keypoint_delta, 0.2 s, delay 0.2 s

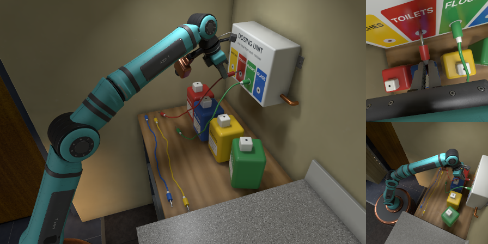R 156 462 900, 43 89 14, 29 1 -96, 8. Camera 1630, -1 61 79, 100 2 0

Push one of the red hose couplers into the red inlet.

R494503497505498494501498509
